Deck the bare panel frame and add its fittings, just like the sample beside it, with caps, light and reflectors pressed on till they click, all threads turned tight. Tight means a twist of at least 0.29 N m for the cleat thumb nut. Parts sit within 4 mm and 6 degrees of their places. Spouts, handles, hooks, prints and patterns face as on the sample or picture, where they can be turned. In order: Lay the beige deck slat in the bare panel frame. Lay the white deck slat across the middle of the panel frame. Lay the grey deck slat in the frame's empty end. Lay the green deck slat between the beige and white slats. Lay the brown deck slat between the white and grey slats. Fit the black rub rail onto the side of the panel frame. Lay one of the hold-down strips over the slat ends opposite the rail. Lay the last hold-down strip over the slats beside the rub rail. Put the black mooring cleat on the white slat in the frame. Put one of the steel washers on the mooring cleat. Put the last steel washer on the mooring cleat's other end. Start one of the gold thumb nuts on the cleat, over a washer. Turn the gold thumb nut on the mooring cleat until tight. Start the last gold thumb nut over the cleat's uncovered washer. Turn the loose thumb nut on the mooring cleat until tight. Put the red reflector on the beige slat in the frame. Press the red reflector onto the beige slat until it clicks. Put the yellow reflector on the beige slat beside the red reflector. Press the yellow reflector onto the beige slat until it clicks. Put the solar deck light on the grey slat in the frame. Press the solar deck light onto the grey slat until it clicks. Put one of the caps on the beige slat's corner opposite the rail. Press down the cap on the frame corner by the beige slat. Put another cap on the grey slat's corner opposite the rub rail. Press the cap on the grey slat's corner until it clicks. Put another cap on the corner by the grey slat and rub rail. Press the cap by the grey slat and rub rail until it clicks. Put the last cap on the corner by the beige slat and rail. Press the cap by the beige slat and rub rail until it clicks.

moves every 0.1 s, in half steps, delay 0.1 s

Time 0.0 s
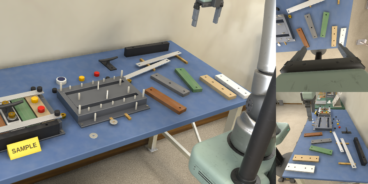C531 R584624605500600500583500555110e614555521

hold
R503508500
R510520500500500500490
R521542502
R532564504500500500492
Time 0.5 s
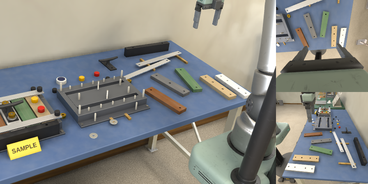C531 R586629605500600500583500555100e615555521

R542582504
R545590505500502500492
R547594504
R547594504500500500492
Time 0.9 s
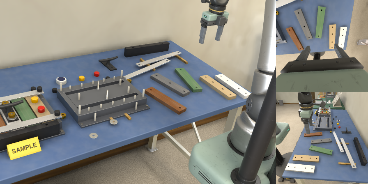C531 R596648606500600500584500554084e617556525

R547594504
R548594505502500499491
R546594506502502499500
R545592505500502500494
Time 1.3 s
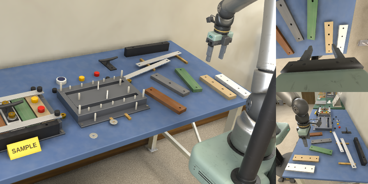C531 R606669608500600500584500554067e619560534

R545590505
R541586503
R530570504
R517546503
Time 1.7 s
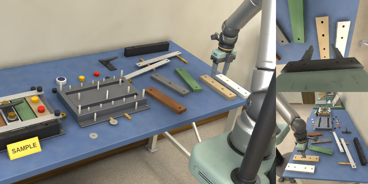C531 R615687609500600499584500554061e622566544

R506524501
R502508499
hold
hold
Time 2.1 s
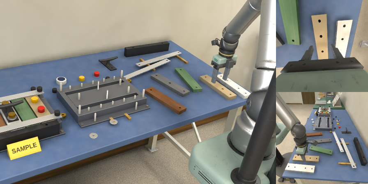C531 R616690609500600500584500554061e622567546

hold
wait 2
R500510500
R500520500
R500526500501500502500
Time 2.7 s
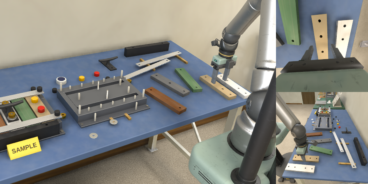C531 R616693609500600500584500554061e622568547

R499526498
R500524500
R498518501
R498508501
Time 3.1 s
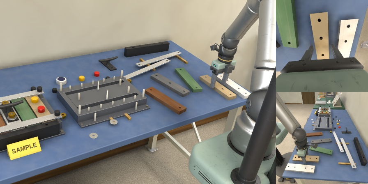C531 R615698608499600500584500554061e623570550

R500502500
hold
R500500500500500500472
hold
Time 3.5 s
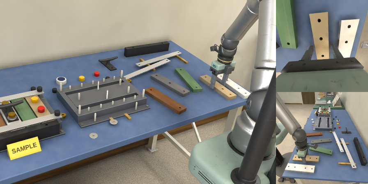C531 R615698608500600500584500554046e623570550

hold
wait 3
R500486500
R497470500
R478448493
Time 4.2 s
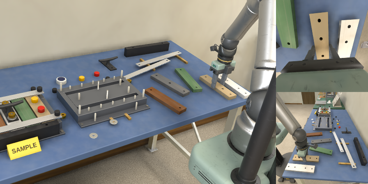C531 R615696608500600500584500554046e622569548

R456436487
R429450477
R408476470
R396488468
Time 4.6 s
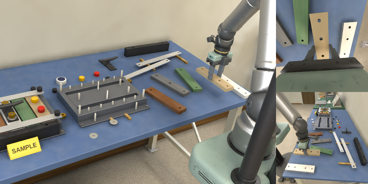C531 R603685605500600500584500554046e616564540

R396488468
R398488467e466494487
R396488468e467498489
R398488467
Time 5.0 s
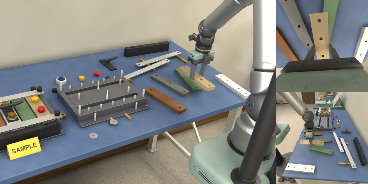C531 R581683597500600500584500554046e608562537

R396488468
R396488468
R398490467500498500500
R398488467
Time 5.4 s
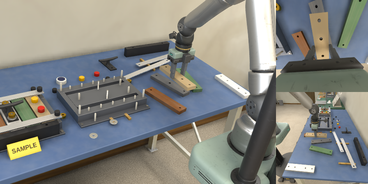C531 R558681590500600500584500554046e598563535

R396488468
R396488468
R396488468
R398488467501500502500
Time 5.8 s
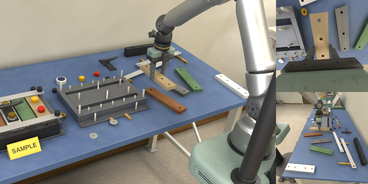C531 R535678582500600500584500554046e588566534

R399490469
R402490469
R411494472
R440504481
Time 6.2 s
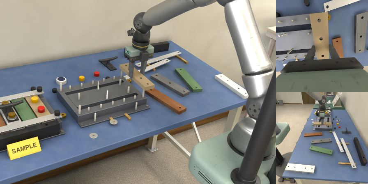C531 R513676575500600501584500554046e577571533

R469514490
R489512498
hold
hold
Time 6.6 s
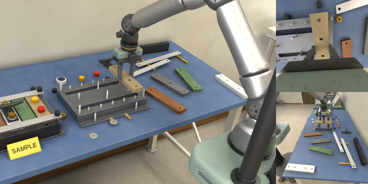C531 R507678573500600501584500554046e574573534

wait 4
R500504500500498500500
R500512500
R500516500
R500514500498500501500
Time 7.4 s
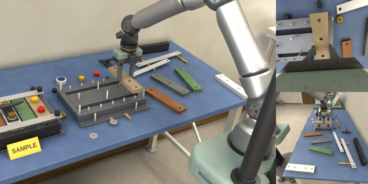C531 R507680573500600501583500555046e574574534

R500512500
R500512500
R500514500
R502518499
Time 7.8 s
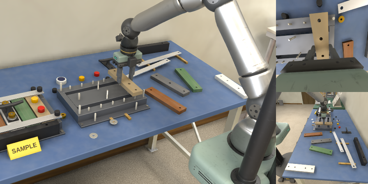C531 R507683573499600500583501555046e573575535

R502518499
R500518500
R500516500
R500514500
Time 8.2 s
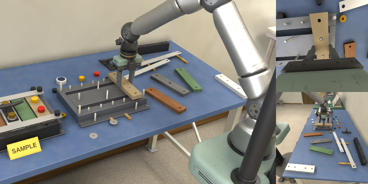C531 R507688573499600500583501555046e571576537

hold
hold
hold
R500502500500500500510
R500502500500500500509
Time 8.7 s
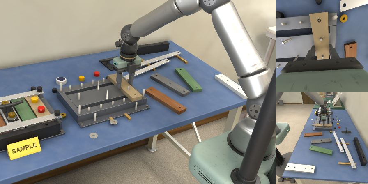C531 R507689573499600500583501555046e571577537

hold
hold
R499492498
R499480498
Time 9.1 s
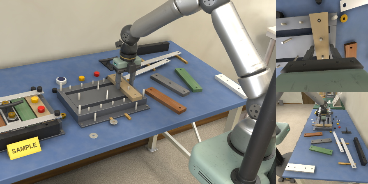C531 R507689573499600500583500555055e571577537

R511462505
R533448511
R559454517
R585482526
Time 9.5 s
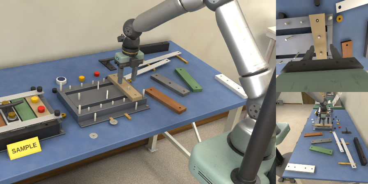C531 R512680575499600500583501555055e578571534

R598504531
R601508531500502500500
R601508531e552482507
R601510531e550486508
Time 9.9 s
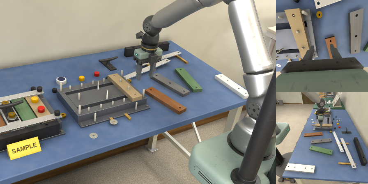C531 R533680581499600500584501555055e590566535

R602510533e546488506
R601508531499502498500e543490506
R601508531499502498503
R601510531
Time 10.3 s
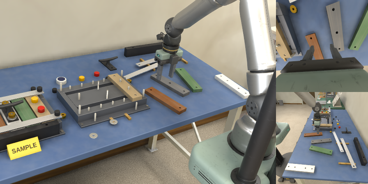C531 R555682589499600500584501554056e600563536

R601510531
R601510531
R601508531
R601508531502502499500
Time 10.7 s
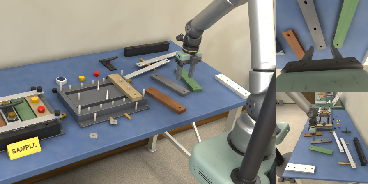C531 R577684596499600500584501554058e609563538

R601510531
R601510531
R601510531499502498500
R601510531
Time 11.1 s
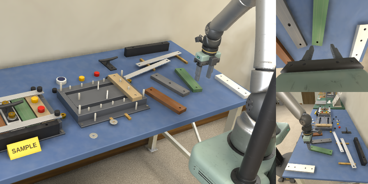C531 R600686603500600500585500553058e617564541

R601508531
R600508530
R597510529500502500500
R592512530
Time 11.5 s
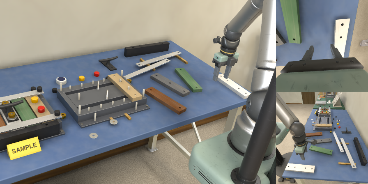C531 R622688610500600500585500552058e627567546

R572514522500500500503
R541520513
R516518506
hold
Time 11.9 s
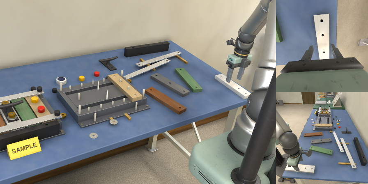C531 R635692614499600499585501552061e632571549

R500502500
R500500500
hold
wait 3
R498510501502502499500
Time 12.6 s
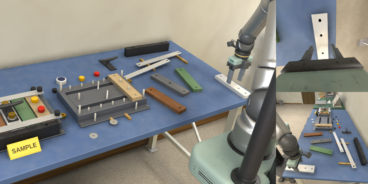C531 R635693614500600500585500552061e632571550

R500522503
R500526500
R500522500
R500514500
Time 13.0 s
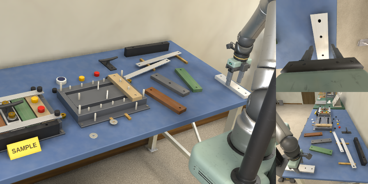C531 R635697614500600500586500551061e632573552

hold
hold
R500498500500500500472
hold
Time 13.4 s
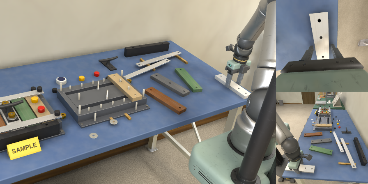C531 R635698615500600500586500551061e632573552

hold
hold
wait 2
R500486500
R494472499
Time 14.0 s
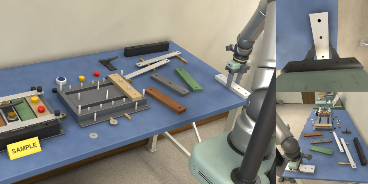C531 R635698614500600500586500551046e632573552

R470460489
R442458480
R418466470
R405480467
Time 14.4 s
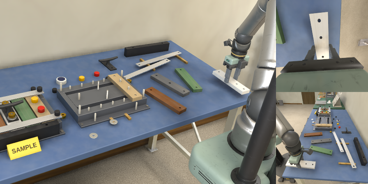C531 R626690611500600500586499551046e626567545

R400486463
R400486463
R398486464500498500500e467486477
R400486466e468490479
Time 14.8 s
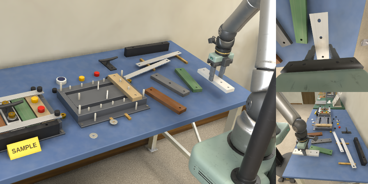C531 R604686603501600500586499552046e617563540

R400486463
R398486464
R400488463
R401488465
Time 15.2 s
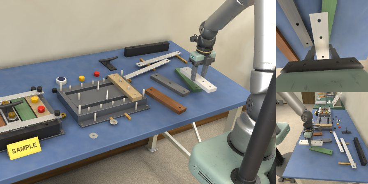C531 R582684595501600501585499552046e608562536

R401486465500498500500
R400484466
R400484466
R400486463
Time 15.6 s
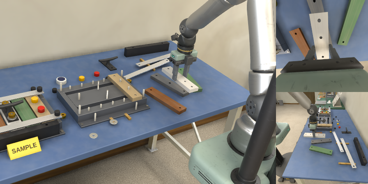C531 R560681587501600501585499553046e599562533

R400488463
R400488463501498502500
R400486466
R400484466
